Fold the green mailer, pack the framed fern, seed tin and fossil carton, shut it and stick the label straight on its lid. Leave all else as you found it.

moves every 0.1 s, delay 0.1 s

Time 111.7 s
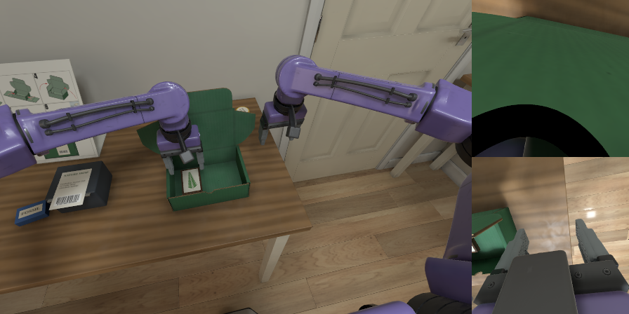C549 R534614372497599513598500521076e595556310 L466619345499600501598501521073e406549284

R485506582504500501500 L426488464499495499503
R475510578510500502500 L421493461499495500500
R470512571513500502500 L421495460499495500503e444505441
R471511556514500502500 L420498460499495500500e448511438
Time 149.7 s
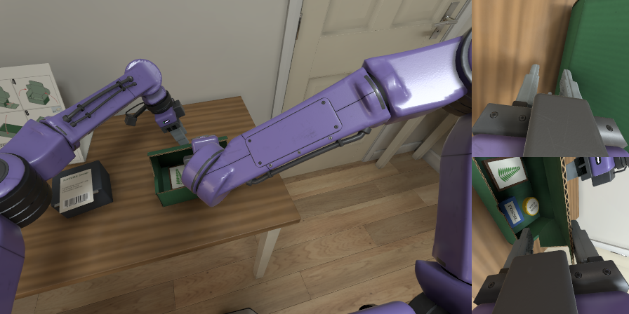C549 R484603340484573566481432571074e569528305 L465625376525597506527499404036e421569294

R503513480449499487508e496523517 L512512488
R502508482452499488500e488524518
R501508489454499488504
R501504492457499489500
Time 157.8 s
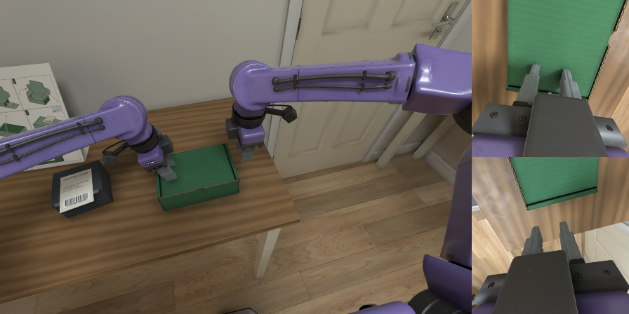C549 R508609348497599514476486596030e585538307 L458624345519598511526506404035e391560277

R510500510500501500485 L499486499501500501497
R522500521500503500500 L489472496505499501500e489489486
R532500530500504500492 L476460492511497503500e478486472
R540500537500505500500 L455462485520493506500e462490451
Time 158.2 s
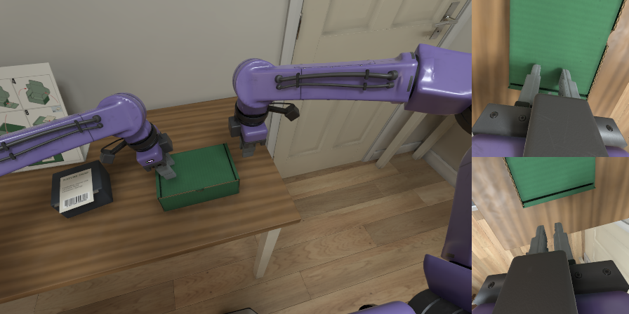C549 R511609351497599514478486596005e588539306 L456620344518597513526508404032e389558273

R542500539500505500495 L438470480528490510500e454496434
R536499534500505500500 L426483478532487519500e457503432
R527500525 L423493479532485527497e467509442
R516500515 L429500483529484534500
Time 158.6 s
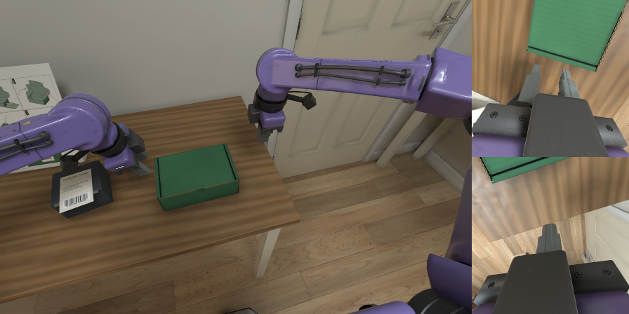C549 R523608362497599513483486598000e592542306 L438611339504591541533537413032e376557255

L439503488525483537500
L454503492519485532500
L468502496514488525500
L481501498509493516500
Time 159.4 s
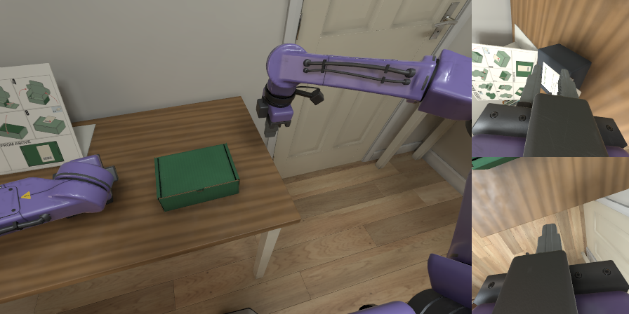C549 R526609365497599514484486598000e593543306 L416612335457565562522575437029e374559252

hold
B496500504
B484500516
B469499531
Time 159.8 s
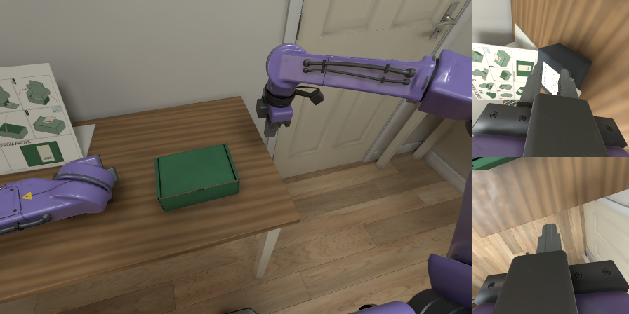C549 R526609365497599513484486598000e592543305 L416613335456565562522574437029e374558249

R499497496 L499498495 B461499539
B466499533
B481500518
R502504505 L502502506
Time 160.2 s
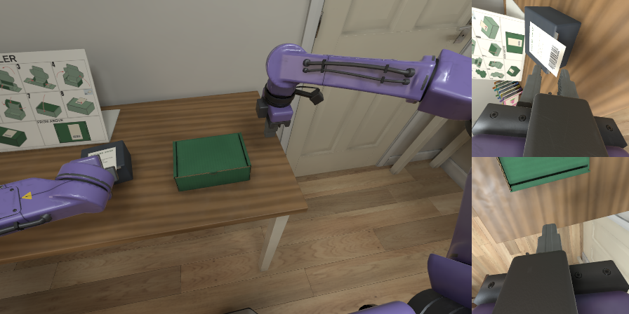C548 R526608366498599514484485598000e593543308 L416612336457565563522575438029e375559253

hold
hold
hold
hold
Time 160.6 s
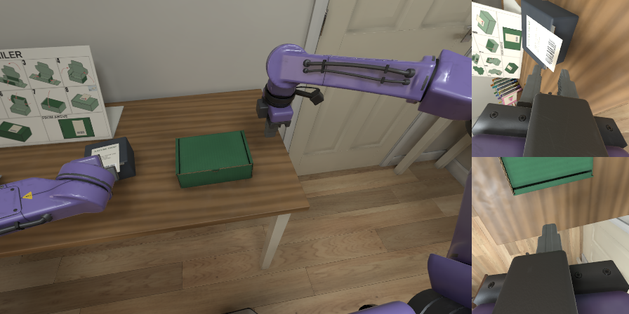C549 R526609365497599513484487598000e593543305 L416613335456565562522574437029e374558251

hold
hold
L500501501
hold
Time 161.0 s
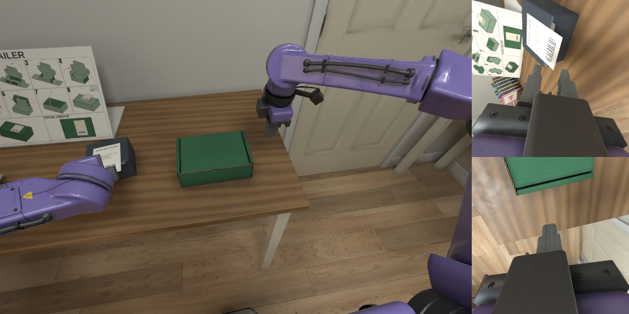C549 R526609365497599514484486598000e593543306 L416612335457565562522574437029e374558252

hold
L499510502505500502500
L497520506510501504500
L495528514513501505500
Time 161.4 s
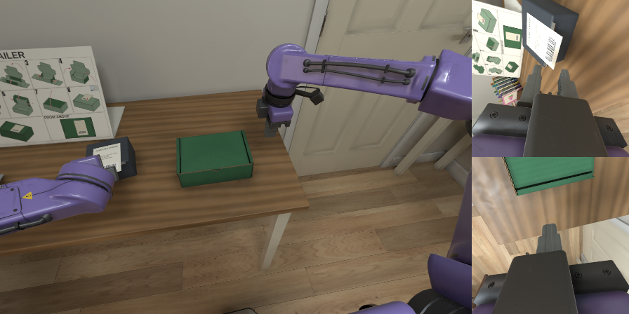C549 R526609365497599514484486598000e593543306 L416613335456564563522576439029e374560253

L492528520513501504500
L490522525510501503500
L490514527506501502483
L493505521
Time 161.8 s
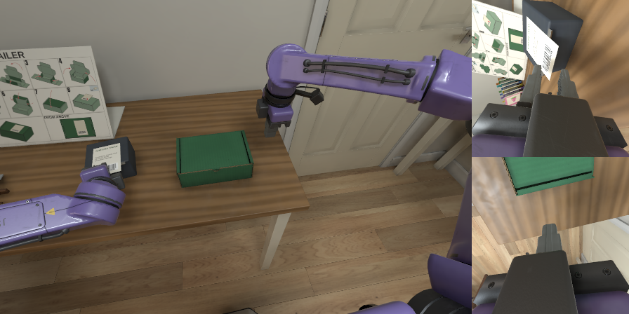C549 R526609365498599514484486598000e593543306 L414621341454553571518584448029e376563256

L496498513
L499495505501500500500
hold
hold
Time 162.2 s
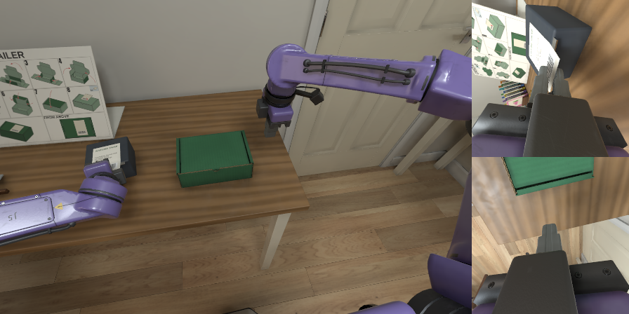C549 R526609365497599514484486598000e593543306 L412621345454552572517585450012e376563257

L500499500500500500488
hold
hold
hold
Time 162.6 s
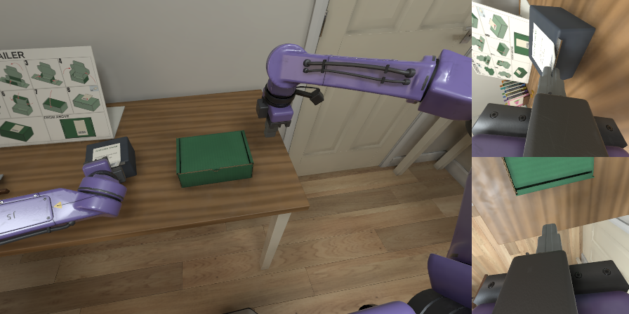C549 R526609365497599514484486598000e593543306 L412620346454551573517586451001e376563257

hold
hold
L500496499499500500500
L501486500e498498496
L504469503501500501500
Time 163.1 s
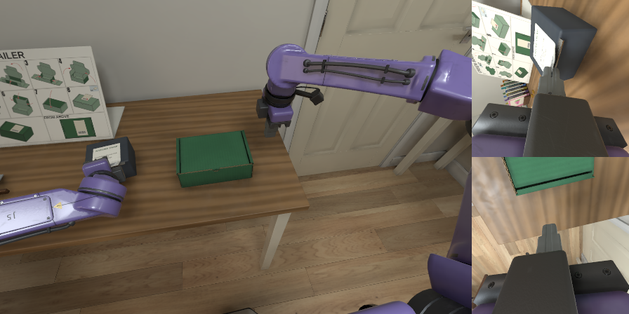C549 R526609365497599514484486598000e593543306 L412620346454550573517586451000e376562257

L509453507503500501500
L521450510504502502500
L536455512504503501500
L554466514503507501500e523481530
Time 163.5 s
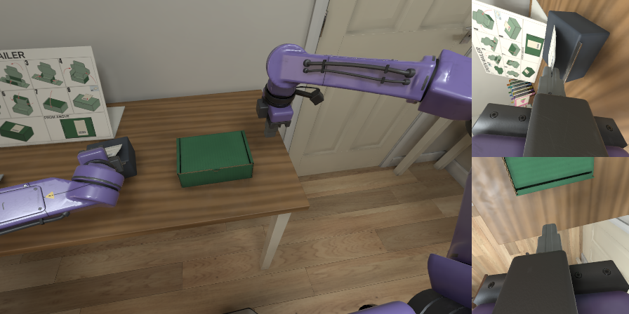C549 R526609365498599514484486598000e593543306 L416607348454548574516587453000e378558259

L570476514503511501500e531482538
L581484514502512501500e537486544
L586490514503511501500e545488548
L588496514503508501500e557491552
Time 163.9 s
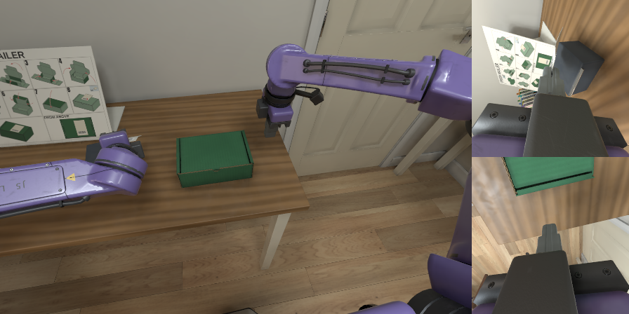C549 R526609365498599514484486598000e593543306 L436600352461545580510589455000e388553271

L589501514504505501500e566494552
L590505513505503501500e574499550
L589508512506501501500e579505545
L586511510507501501500e581511538
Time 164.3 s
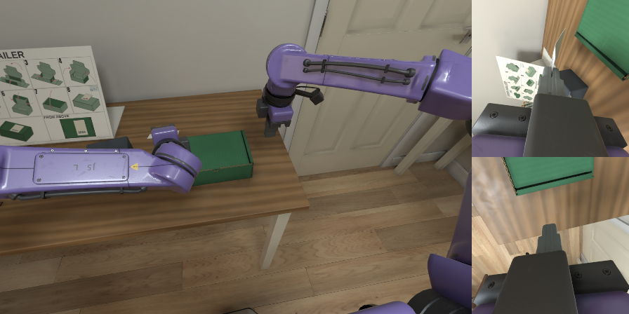C549 R526609365498599514484486598000e593543306 L463600356464542584507590458000e410551286

L580514509508500501500e577513529
L565514507507501500500e563515520
L547512505505501500500e547513512
L527507503e527509506
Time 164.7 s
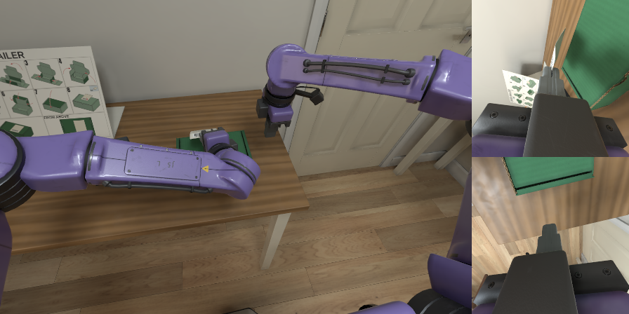C549 R526609365497599514484486598000e593543306 L486604359464535586506593465000e431555294

hold
L504501501501500500500
hold
hold
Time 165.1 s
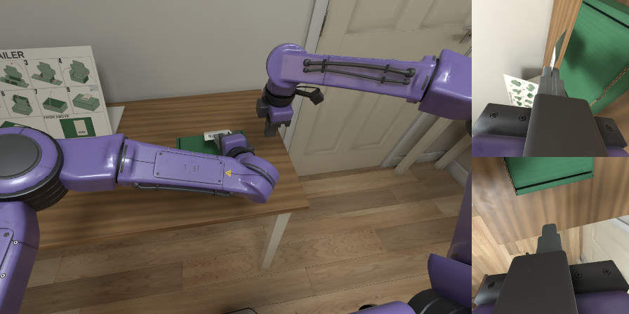C549 R526609365497599514484486598000e593543306 L491605359464534587506594466000e434557295

L500500500
L500501500
L500505499
R499500500 L500511499
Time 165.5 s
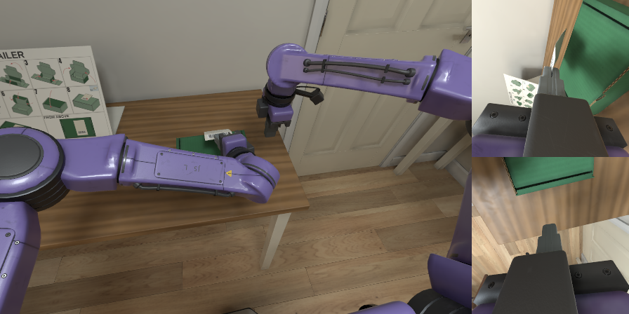C549 R526609365497599514484486598000e593543306 L491605360464533587506594467000e434557295

R493500503 L500518499
R485500508 L500522498
R469501515499500500500 L501524496e504513503
R453503521498500499500 L501523494
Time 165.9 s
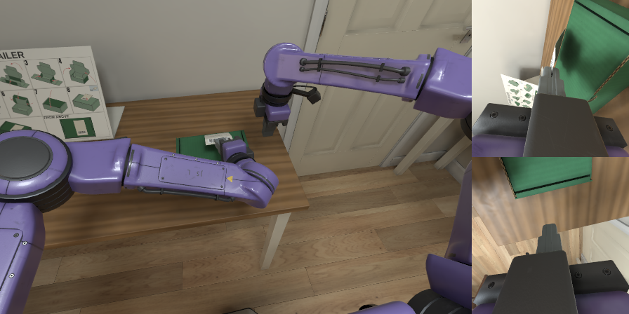C549 R522609367497599513484486598000e589542308 L491611359464533587506594467000e436559295

R437507523497500499500 L501522492
R428511523496499499500 L500522492
R427519517496500499500e423522520 L501520493
R432525510496500500500 L501517494
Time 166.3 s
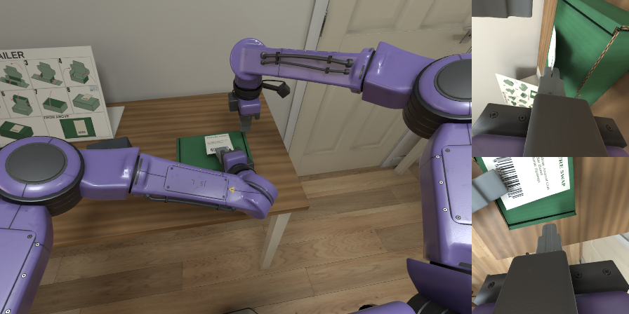C549 R503611374499600509483491598000e568545315 L492618357464533587506594467000e437562296

R447526504497500500500 L501512496
R463523501497500500500
R479515500
hold
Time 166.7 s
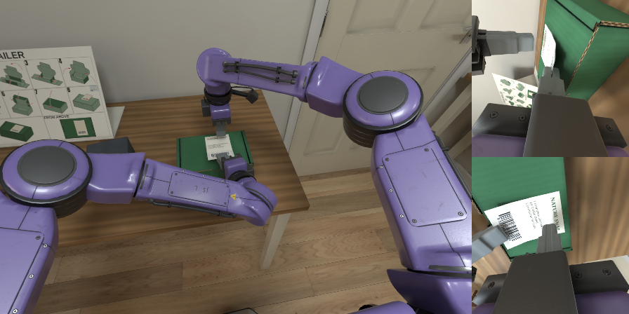C549 R490619375500600505483495598000e553552318 L492621356464533587506594467000e438564296

hold
hold
hold
R499506500
R499511501499500500500
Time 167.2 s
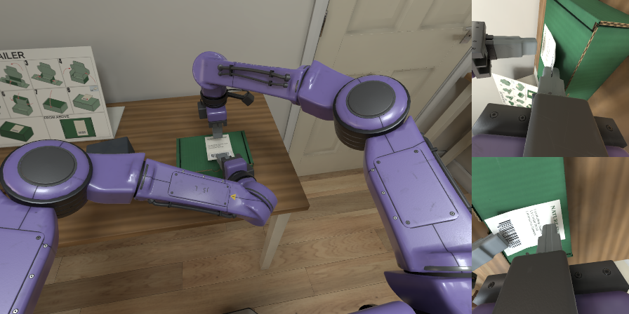C549 R489620375499600505483495598000e552553318 L492621356464533587506594467000e438564296

R500517501
R500518502498500500500 L500499500500500500511
R500514501
hold
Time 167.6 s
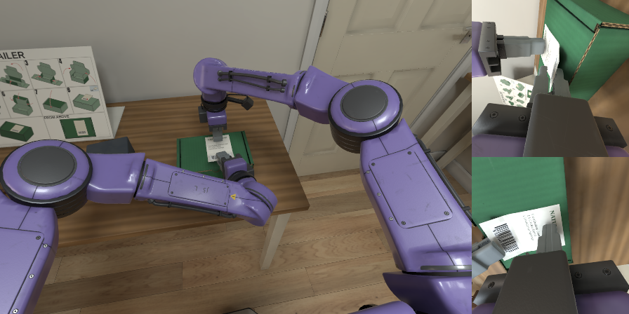C549 R488625376499600504484496599000e550556318 L492621356464533587506594467011e438564296

R500504500
L500500499
L501500494e498502500
L502498488
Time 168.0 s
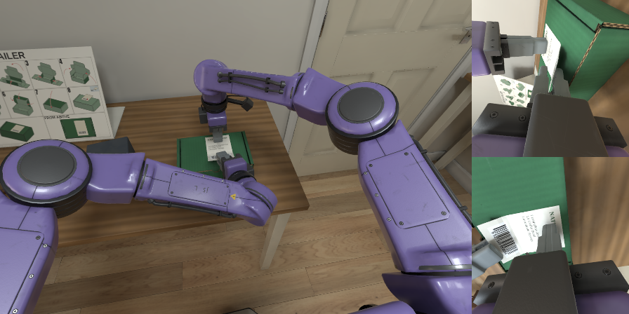C549 R488625376499600504484496599000e550556319 L492621356464533587506594467011e438564297

L501493481499500500500
L497487479496500499509
L481478479487500498500e466479493
R500503500 L462470480477500496510e442475486
